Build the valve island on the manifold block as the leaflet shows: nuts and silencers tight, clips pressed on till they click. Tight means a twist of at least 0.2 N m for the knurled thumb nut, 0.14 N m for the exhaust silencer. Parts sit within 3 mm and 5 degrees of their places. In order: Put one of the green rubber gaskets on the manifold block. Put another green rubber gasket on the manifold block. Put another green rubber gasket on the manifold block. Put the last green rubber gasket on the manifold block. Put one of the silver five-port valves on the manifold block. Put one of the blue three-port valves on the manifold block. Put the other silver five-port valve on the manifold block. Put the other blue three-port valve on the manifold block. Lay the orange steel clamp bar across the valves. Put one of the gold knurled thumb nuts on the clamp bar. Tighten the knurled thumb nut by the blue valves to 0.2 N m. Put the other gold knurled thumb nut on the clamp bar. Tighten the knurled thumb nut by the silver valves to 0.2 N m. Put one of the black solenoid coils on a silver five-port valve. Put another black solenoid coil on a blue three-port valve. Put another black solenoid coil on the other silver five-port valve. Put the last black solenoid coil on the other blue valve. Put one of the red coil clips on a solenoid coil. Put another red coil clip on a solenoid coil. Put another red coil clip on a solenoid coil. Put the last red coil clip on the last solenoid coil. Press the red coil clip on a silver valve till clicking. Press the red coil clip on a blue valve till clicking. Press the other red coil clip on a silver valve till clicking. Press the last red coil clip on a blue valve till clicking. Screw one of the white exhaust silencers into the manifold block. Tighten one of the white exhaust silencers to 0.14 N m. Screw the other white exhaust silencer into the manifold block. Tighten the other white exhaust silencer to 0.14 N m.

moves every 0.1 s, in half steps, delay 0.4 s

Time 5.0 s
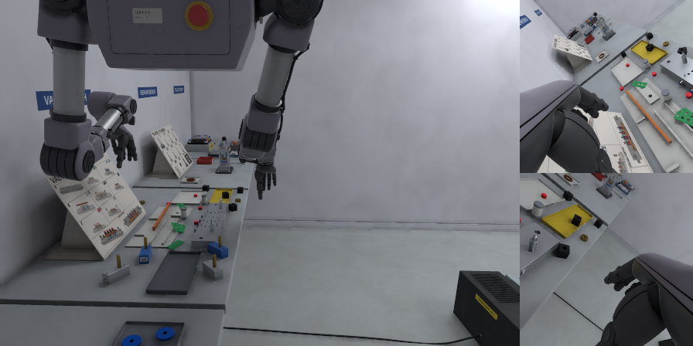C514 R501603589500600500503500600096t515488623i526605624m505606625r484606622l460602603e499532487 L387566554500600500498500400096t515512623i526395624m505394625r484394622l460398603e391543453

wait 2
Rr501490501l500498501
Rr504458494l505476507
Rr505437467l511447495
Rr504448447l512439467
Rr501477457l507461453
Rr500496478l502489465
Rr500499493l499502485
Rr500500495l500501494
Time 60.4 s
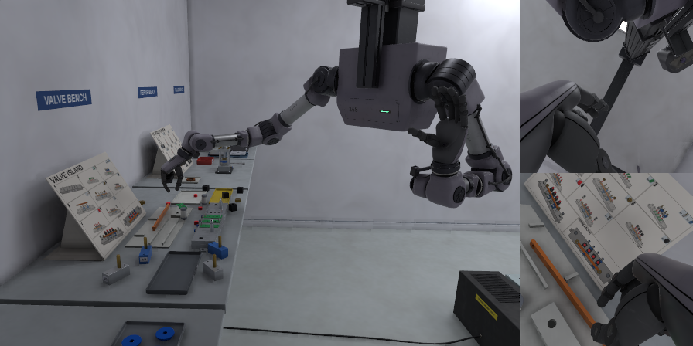C514 R409608617501600503407502464010t515529624i522564625m505544574r489540566l473538559e510552641 L597516467429438468444578474096t515512623i526395624m505394625r484394622l460398603e679568525

B499500500
B491499500
B477497500
B468496500
B471497500
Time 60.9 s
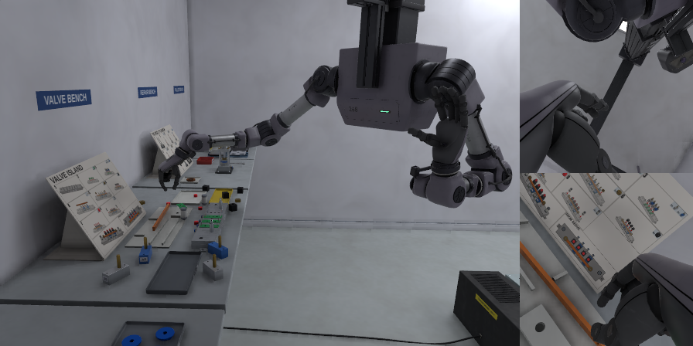C514 R406608618501600504405502470010t515529624i522564625m505544574r489540566l473538559e509553639 L597516467429438468444578474096t515512623i526395624m505394625r484394622l460398603e679568525

B484498500
hold
hold
hold
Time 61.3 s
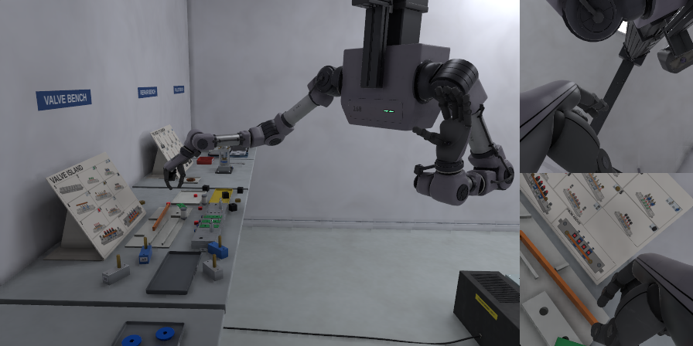C514 R413608625501600504405502469010t515529624i522564625m505544574r489540566l473538559e515553645 L603516474429438468443578474096t515512623i526395624m505394625r484394622l460398603e685568531

hold
hold
hold
R501524502498500501500
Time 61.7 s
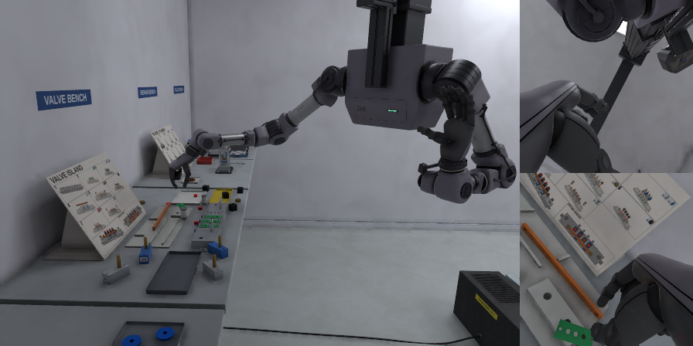C514 R415608627501600504405502469010t515529624i522564625m505544574r489540566l473538559e518553648 L606516476429438468443578474096t515512623i526395624m505394625r484394622l460398603e688568534

R502548504496500500500
R503562505494498501500
R501562506494498501500
R502560504
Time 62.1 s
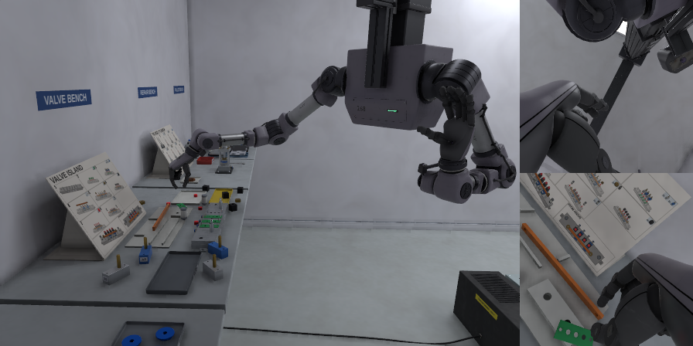C514 R415608627501600504405502469010t515529624i522564625m505544574r489540566l473538559e518553647 L606516476429438468443578474096t515512623i526395624m505394625r484394622l460398603e688568533

R500550500
R499536498
R500524500
R501514502
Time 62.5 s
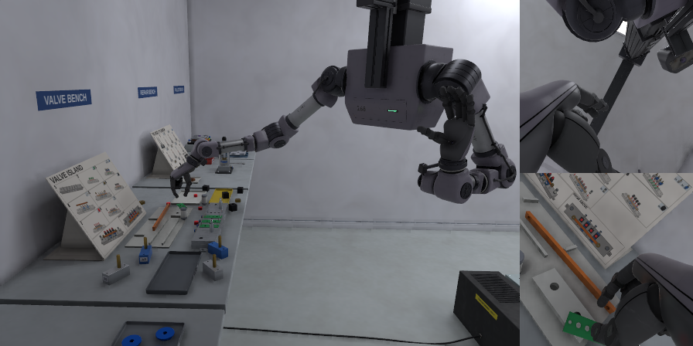C514 R416620628501600500405501468010t515529624i522564625m505544574r489540566l473538559e518556643 L606516476429438468444578474096t515512623i526395624m505394625r484394622l460398603e688568534

hold
Ri500501500
hold
Rt500501500i500499500
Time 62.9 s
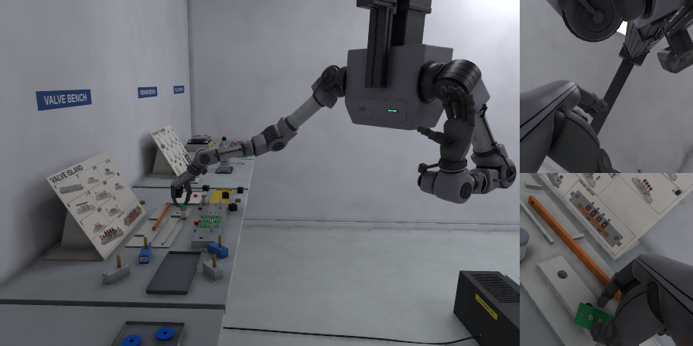C514 R416629628501600499405500468010t515529624i522564625m505544574r489540566l473538559e516558637 L606516476429438468443578474096t515512623i526395624m505394625r484394622l460398603e688568534

Rt500504500i500497500
hold
Rt500504500i500496500
Rt500504500i500496500
Rt500504500i500496500
Rt500505500i500495500
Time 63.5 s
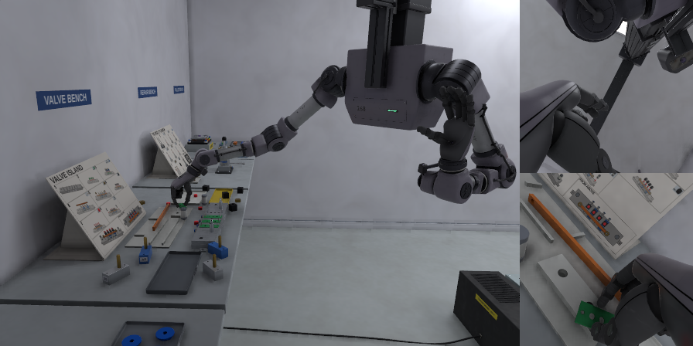C514 R416629628501600499405500469008t515530624i522562625m505544574r489540566l473538559e516558637 L606516476429438468443578474096t515512623i526395624m505394625r484394622l460398603e688568533

Rt500506500i499494500
Rt500506500i499493500
Rt500501499i499492499
Rt500506498i499494498
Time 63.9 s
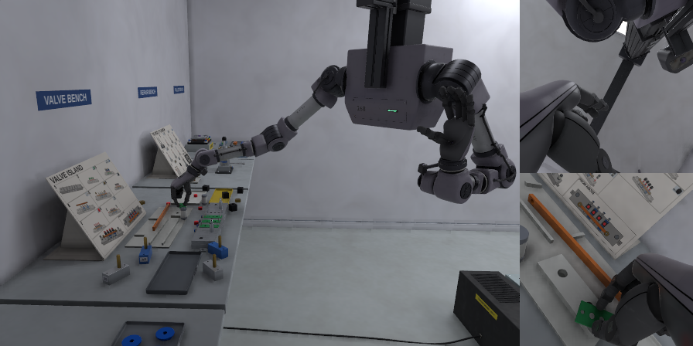C514 R416629628501600499405500469004t515532625i522560626m505544574r489540566l473538559e516558637 L606516476429438468443578474096t515512623i526395624m505394625r484394622l460398603e688568533

Rt501510497i499491496m500500498r500500498l500500499
Rt501511497i499491496m500500497r500500497l500500497
Rm500500497
Rm500500497r500500497
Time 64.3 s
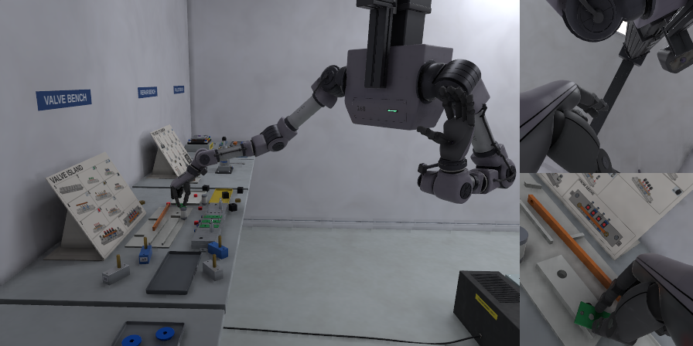C514 R415628628500600499405500469002t515533625i521556627m505544574r489540566l473538559e516558637 L606516476429438468443578474096t515512623i526395624m505394625r484394622l460398603e688568533

Rm500500497r500500497l500500498
hold
R503502501m500500497r500500497l500500498
R503488501
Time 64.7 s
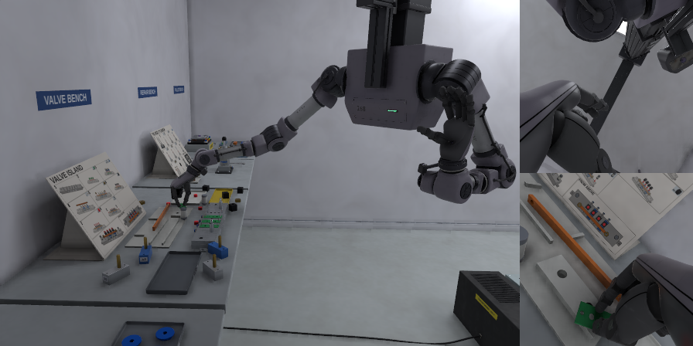C514 R416629628500600499405500469002t515533625i521556626m505544571r489540563l473538556e516558637 L606516476429438468443578474096t515512623i526395624m505394625r484394622l460398603e688568533

R503468501m500500497r500501498l500501498
R500440500
R504424495500496500500
R523444483500482500500m500501499r500501499l500501499
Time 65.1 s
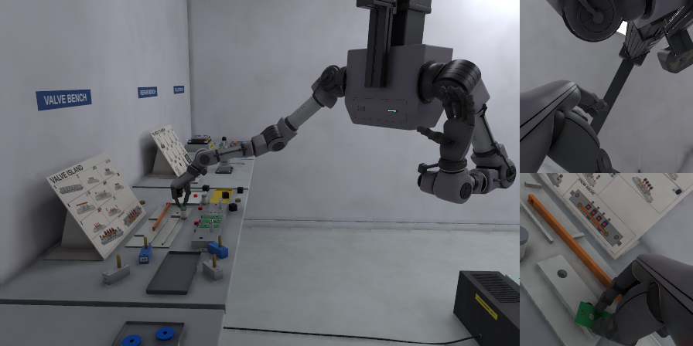C514 R416628628501600499405500469002t515533625i521556626m505544568r489540560l473538554e516558637 L606516476429438468443578474096t515512623i526395624m505394625r484394622l460398603e688568533

R541476471499468498500
R551496465499464498500
R550498463498464501500
R550500463497462499500
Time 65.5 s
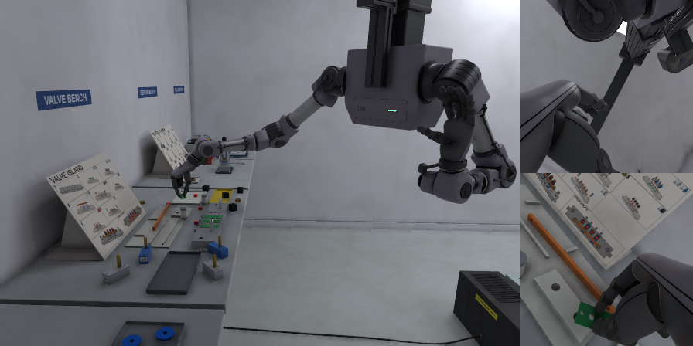C514 R417615627500600500406500466002t514533625i521556626m505544565r488541558l473539553e519555645 L606516476429438468443578474096t515512623i526395624m505394625r484394622l460398603e688568533

R549500464499462498500
R549500464499462498500
R549502464497462499500
R549502464498464501500
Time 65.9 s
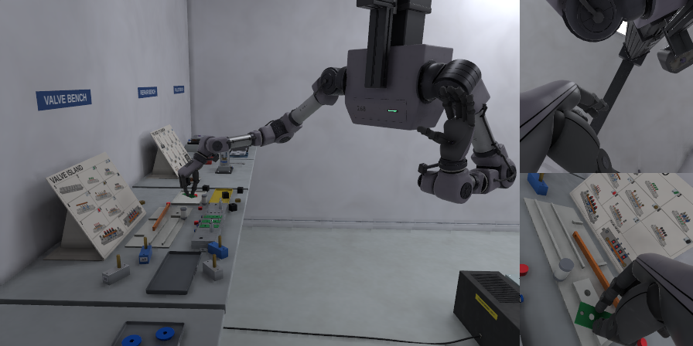C514 R428614620500600500418500442002t514533625i521556626m505545565r488542557l472540552e524552655 L606516476429438468444578474096t515512623i526395624m505394625r484394622l460398603e688568533

R549500464500464500500
R549500464499464498500
R549500464499462498500
R550500466499464498500
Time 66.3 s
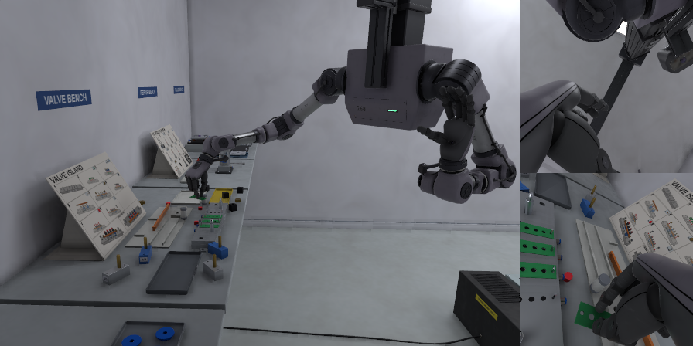C514 R439614612500600500438500421002t514533625i521556626m505545565r488542557l472540552e526549660 L606516476429438468443578474096t515512623i526395624m505394625r484394622l460398603e688568533

R547502465497466499500
R534518474497474499500
R519530485500484500500
R510522492
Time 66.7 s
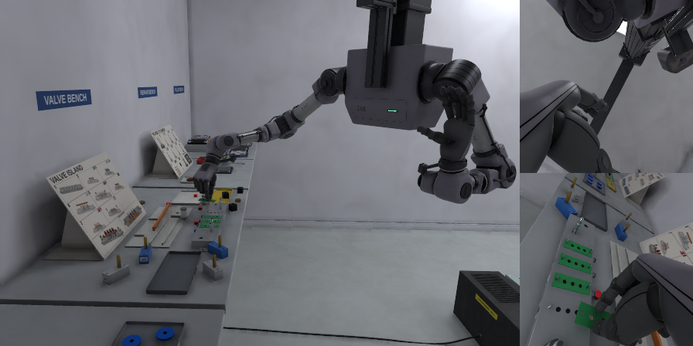C514 R450614604500600500462500407002t514533625i521556626m505545565r488542557l472540552e528549662 L606516476429438468443578474096t515512623i526395624m505394625r484394622l460398603e688568533

hold
R498500501
hold
R500502500499500498500
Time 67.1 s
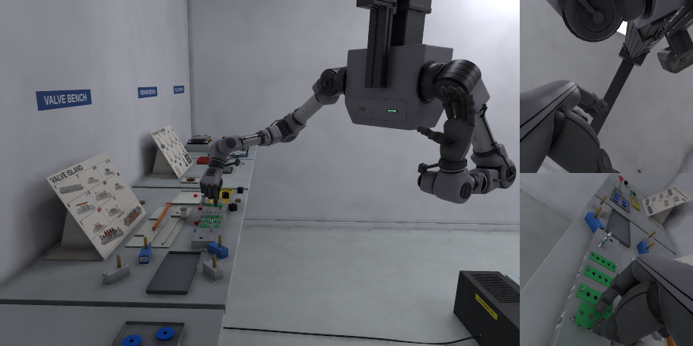C514 R456618599500600500478500402002t514533625i521556626m505545565r488542557l472540552e529552660 L606516476429438468443578474096t515512623i526395624m505394625r484394622l460398603e688568534

R499506503498502496500
R497512504497502495500
R496514502
R498512501
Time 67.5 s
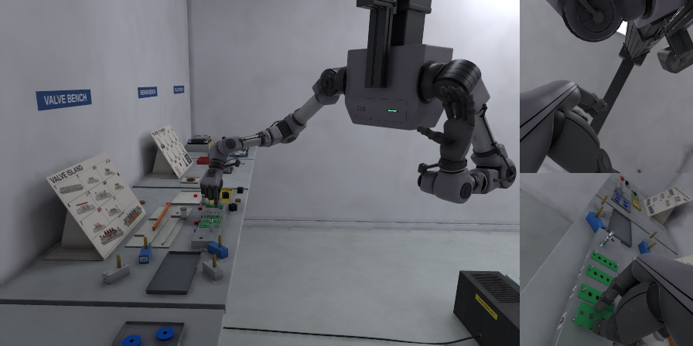C514 R456618599500600500478500402002t514533625i521556626m505545565r488542557l472540552e530553659 L606516476429438468443578474096t515512623i526395624m505394625r484394622l460398603e688568534

R500508500
hold
hold
R499504503
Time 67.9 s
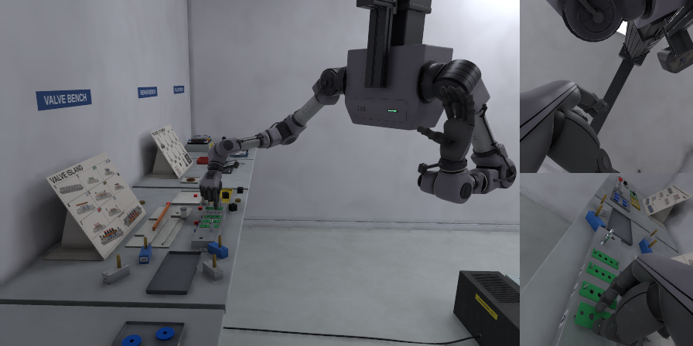C514 R456621600503600498477499403002t514533625i521556626m505545565r488542557l472540552e529554658 L606516476429438468444578474096t515512623i526395624m505394625r484394622l460398603e688568534

R499508503500502500500
R499508503
hold
hold
R499502503
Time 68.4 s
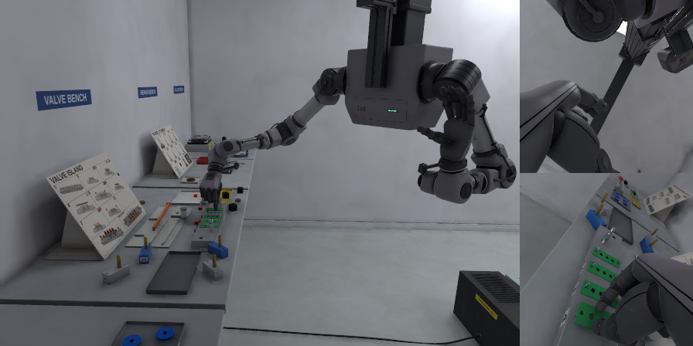C514 R456622600503600498477499403002t515534625i521556626m505545565r488542557l472540552e529555657 L606516476429438468444578474096t515512623i526395624m505394625r484394622l460398603e688568534

R499494503
R498488501
R500486500
R502492499
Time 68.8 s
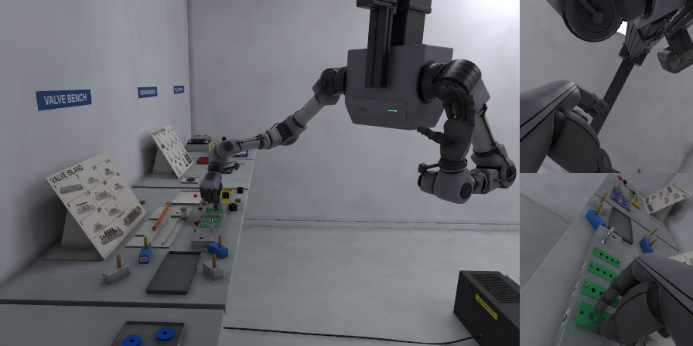C514 R456622600503600498477499403002t514534625i521556626m505545565r488542557l472540552e530555657 L606516476429438468444578474096t515512623i526395624m505394625r484394622l460398603e688568534

hold
hold
R500504500497496499500
R500506500497492499500
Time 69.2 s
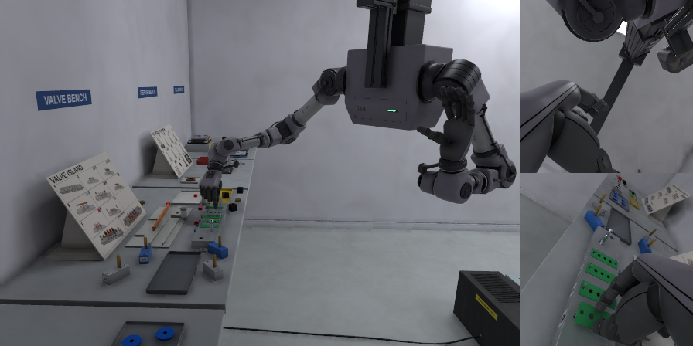C514 R456620600503600498477499403002t514534625i521556626m505545565r488542557l472540552e529554658 L606516476429438468443578474096t515512623i526395624m505394625r484394622l460398603e688568533

R502508499497494499500
R501510497
hold
R500502500
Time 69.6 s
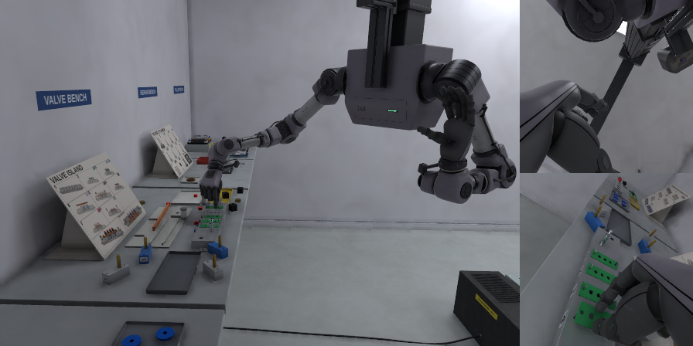C514 R456620600503600498478498403002t514534625i521556626m505545565r488542557l472540552e529554658 L606516476429438468444578474096t515512623i526395624m505394625r484394622l460398603e688568533

hold
hold
R500504500502500499500
R500508500
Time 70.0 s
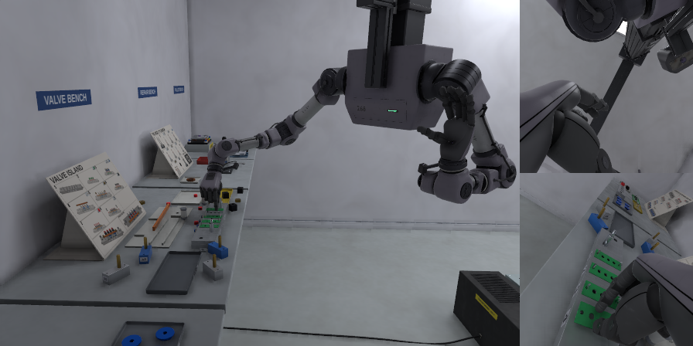C514 R456622600503600496480497402002t514534625i521556626m505545565r488542557l472540552e529555657 L606516476429438468444578474096t515512623i526395624m505394625r484394622l460398603e688568534

hold
R500502500
hold
hold
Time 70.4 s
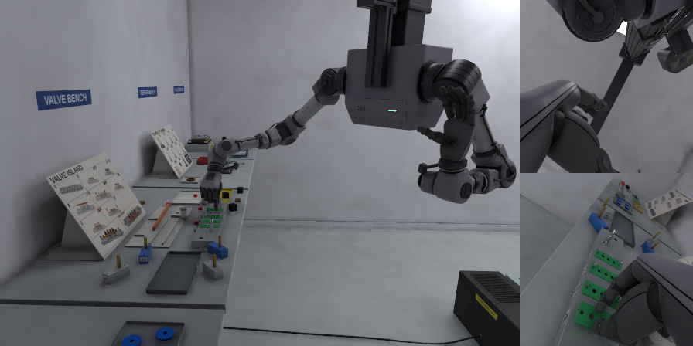C514 R456622600504600497480498402002t514534625i521556626m505545565r488542557l472540552e529555657 L606516476429438468444578474096t515512623i526395624m505394625r484394622l460398603e688568534

R500508500
R500514500
R500512500
R500508500
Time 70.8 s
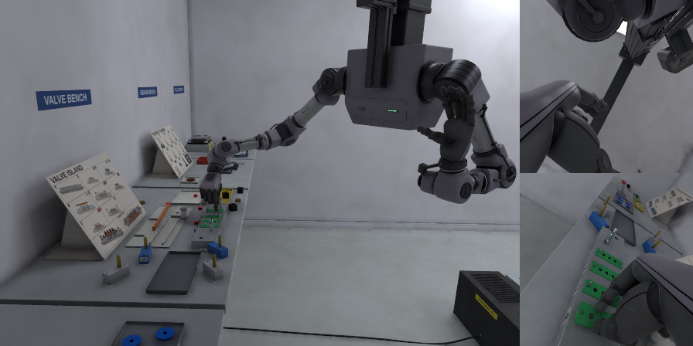C514 R456623600504600497480498402002t514534625i521556626m505545565r488542557l472540552e529556656 L606516476429438468444578474096t515512623i526395624m505394625r484394622l460398603e688568533

R500504500
hold
hold
Rt501509498i499492497l500500501
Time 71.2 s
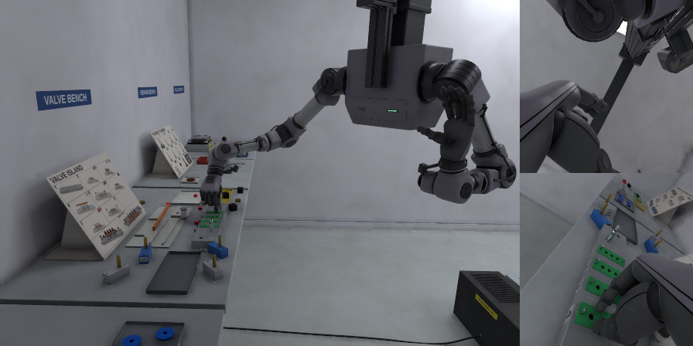C514 R456625600504600497480498402002t514534625i521557626m505545565r488542557l472540552e529557655 L606516476429438468444578474096t515512623i526395624m505394625r484394622l460398603e688568533

Rt501503498i500498498m500499504r500499504l500499503
Rt501497499i501505499m500498508r500499505l500499505
Rt501495499i501507499m500499508r500499506l500499505
Rt501494500i501508500m500500506r500499505l500499504
Ri500504500r500499504l500499503
Rt500496501
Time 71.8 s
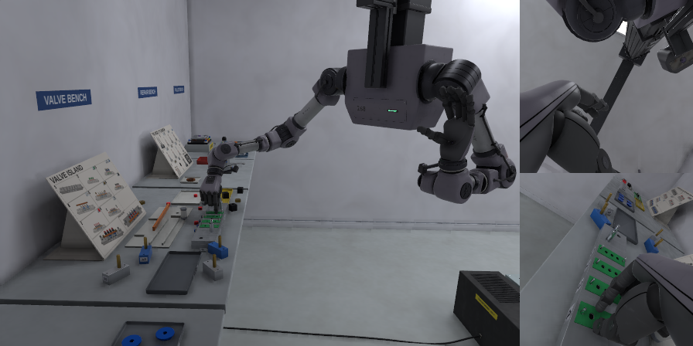C514 R456625600504600497480498402002t514534625i521557626m505544567r488541559l473539554e529557654 L606516476429438468443578474096t515512623i526395624m505394625r484394622l460398603e688568534

hold
R501486502t500497501
R503460501
R510442501t500501500
R525444500
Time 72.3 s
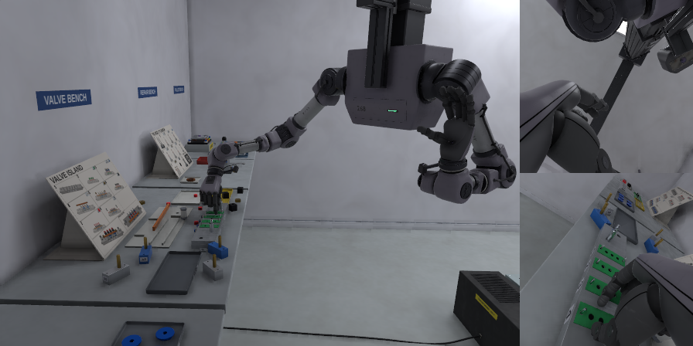C514 R456625600504600497480498402010t515529624i522564625m505543574r489540566l473538559e529557654 L606516476429438468443578474096t515512623i526395624m505394625r484394622l460398603e688568533

R530462497
R517484498
Rt500501500
R500500500
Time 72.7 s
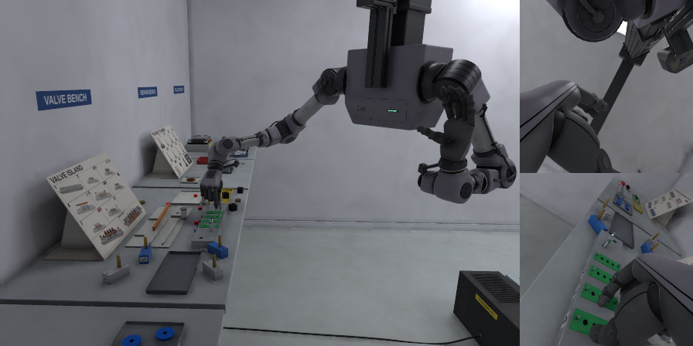C514 R457618600503600498480498402012t515527625i522564625m505543574r489540566l473538560e529552660 L606516476429438468443578474096t515512623i526395624m505394625r484394622l460398603e688568533

hold
R500500500
Rt500499500i500502501
Rt499490502i501512503m500501512
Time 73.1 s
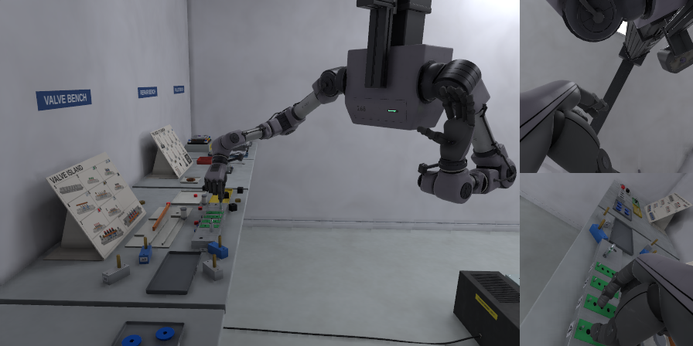C514 R461613600504600497480498402011t515528625i522564625m505543574r489540566l473538560e529545666 L606516476429438468444578474096t515512623i526395624m505394625r484394622l460398603e688568533

Rt499476502i502527502m500514534
Rt500466499i503532499m500537546
Rt501469496i503528496m500557537
Rm500544517
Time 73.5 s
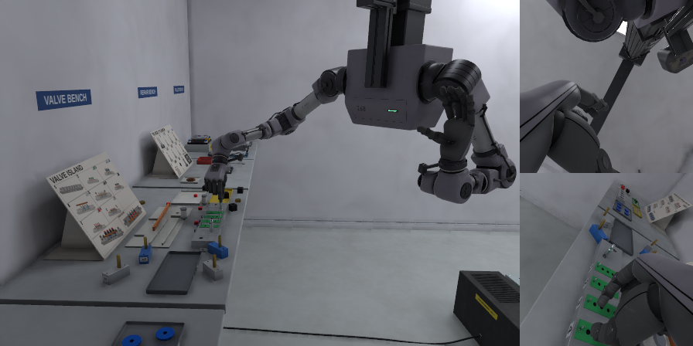C514 R461613600504600497480498402011t515528625i522566626m505543575r489540566l473538560e529545666 L606516476429438468444578474096t515512623i526395624m505394625r484394622l460398603e688568533

Rt500491498i501508498m500526502
Rm500512499
hold
Rt500505501i500496501m500498500
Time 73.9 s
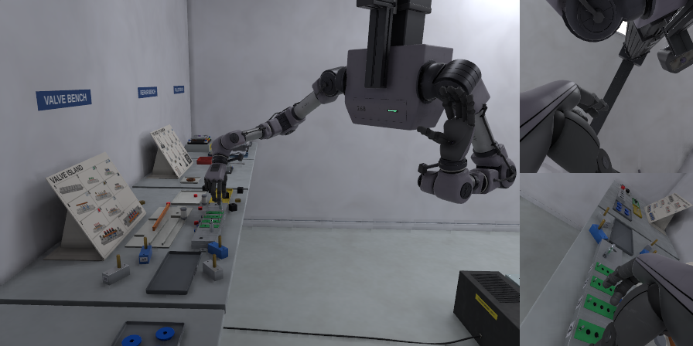C514 R461613600504600497480498402086t515493624i525601625m505587625r489540566l473538560e529545666 L606516476429438468444578474096t515512623i526395624m505394625r484394622l460398603e688568533

R503500480500494500500t500509501i499493501m500494500
R509498454500486500500i499493501
R513496424500478500500t500505500i499494500m500494500
R516496404501472502500t500504501i500498501m500497501
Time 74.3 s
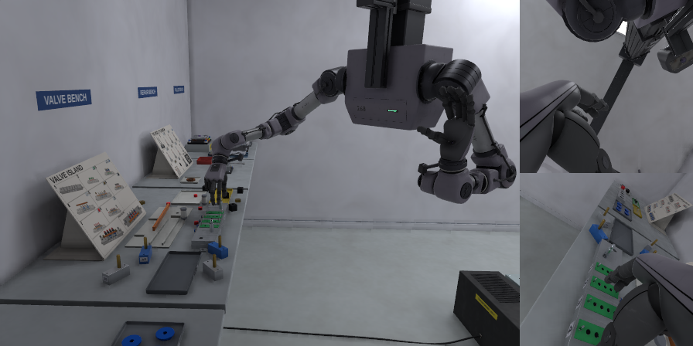C514 R461613600504600497480498402096t515488623i526606624m505605625r489540566l473538560e529545666 L606516476429438468444578474096t515512623i526395624m505394625r484394622l460398603e688568533

R518496396501470502500t500501500i500498500
R519494394501470502500m500499500
R517494395501468502500
R517494395503468501500
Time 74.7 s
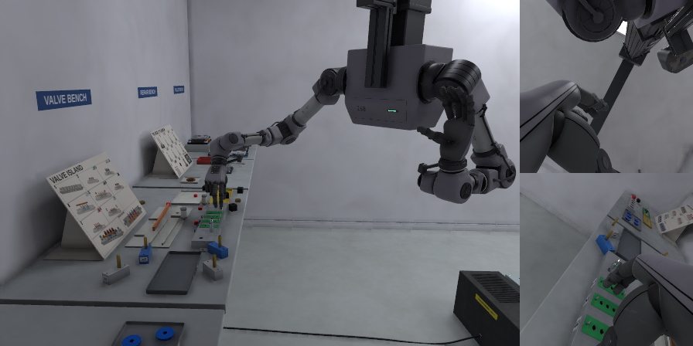C514 R463612588504600498493498400085t515497624i525597625m505597625r489540566l473538560e529554658 L606516476429438468443578474096t515512623i526395624m505394625r484394622l460398603e688568534

R518494392503468501500
R518496392501470502500
R519496394500470500500
R519494394500468500500
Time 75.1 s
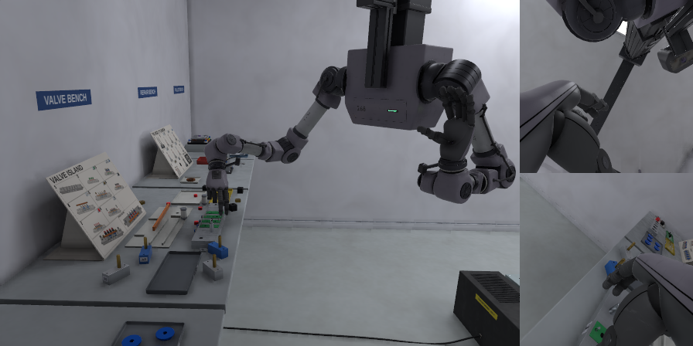C514 R468611565503600499517499401083t515498624i525596626m505596625r489540566l473538560e529570632 L606516476429438468443578474096t515512623i526395624m505394625r484394622l460398603e687568534

R517494395499468503500
R517494399499470503500
R516496413501474502500
R511496437501482502500
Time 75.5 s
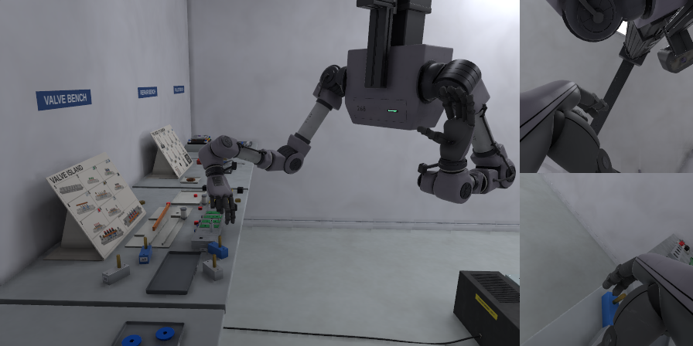C514 R472610541503600500540499408083t515498624i525596626m505596625r489540566l473538560e528574602 L606516476429438468443578474096t515512623i526395624m505394625r484394622l460398603e687568534

R506498465501490502500
hold
R502500499
hold
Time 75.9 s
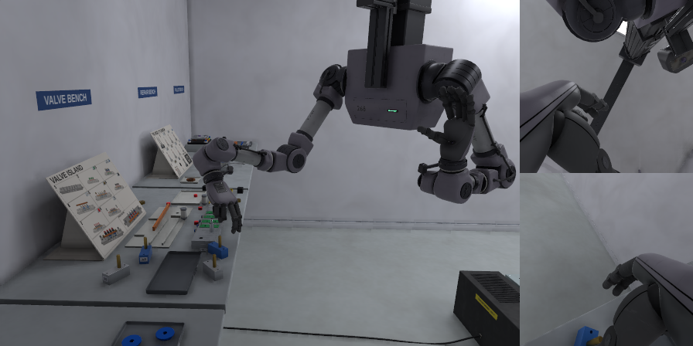C514 R476609520501600500558500419083t515498624i525596626m505596625r489540566l473538560e528568578 L606516476429438468443578474096t515512623i526395624m505394625r484394622l460398603e687568534

hold
B505503500
B517511500
B530520500
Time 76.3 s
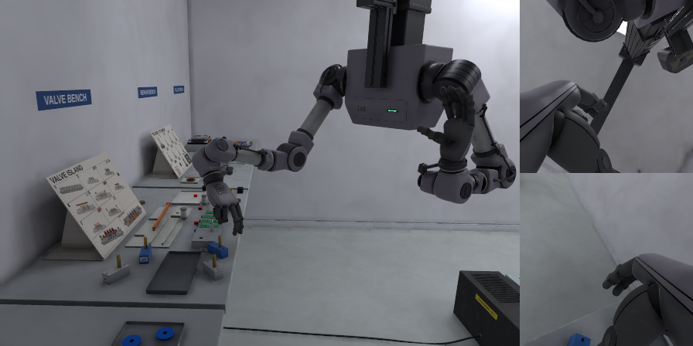C514 R476609518500600501560500420083t515498624i525596626m505596625r489540566l473538560e528565574 L606516476429438468443578474096t515512623i526395624m505394625r484394622l460398603e688568534

B539525500
B541527500
B537525500
B527518500
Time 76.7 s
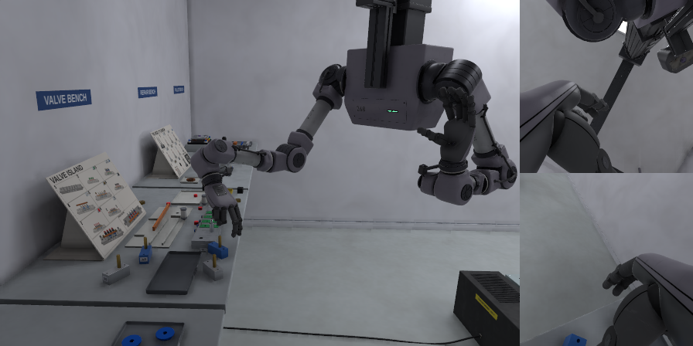C514 R475609513501600501560500420083t515498624i525596626m505596625r489540566l473538560e527566570 L604516472429438468444579474096t515512623i526395624m505394625r484394622l460398603e686568530

B514509500
R501502506500500500500
hold
hold
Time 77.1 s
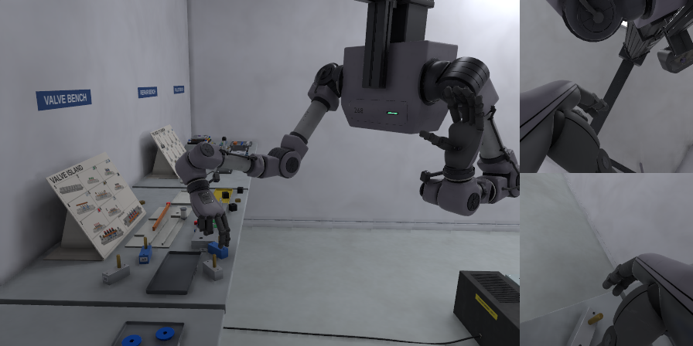C514 R468609493500600500560500420083t515498624i525596626m505596625r489540566l473538560e520566551 L597515451429438468443578474096t515512623i526395624m505394625r484394622l460398603e680568511

hold
hold
hold
R500526500
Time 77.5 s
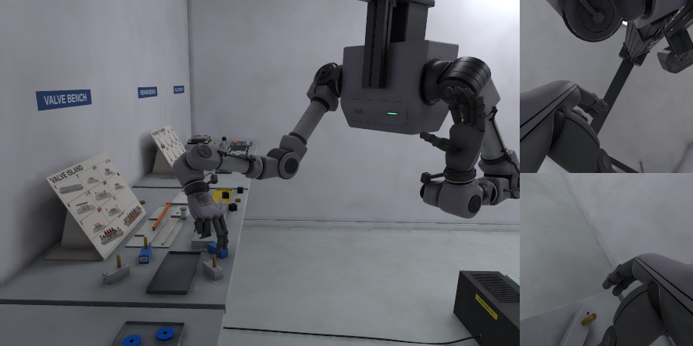C514 R467609491501600501560500420083t515498624i525596626m505596625r489540566l473538560e518565547 L597516450429438468444578474096t515512623i526395624m505394625r484394622l460398603e678568507

R499552498
R501562497
R501560497
R499554498
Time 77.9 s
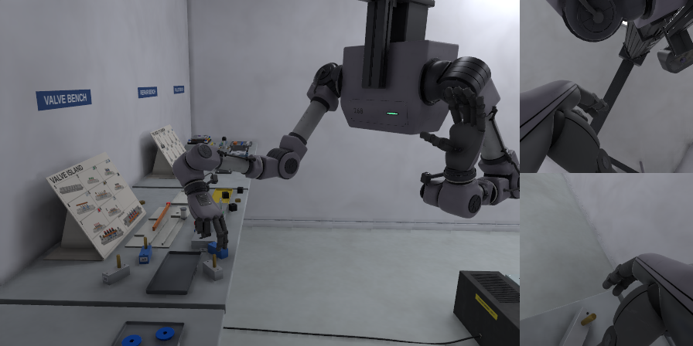C514 R467610491500600500560500420083t515498624i525596626m505596625r489540566l473538560e518566547 L597516450429438468444578474096t515512623i526395624m505394625r484394622l460398603e678568507

R500548500
R498536501
R500528500
R500514500
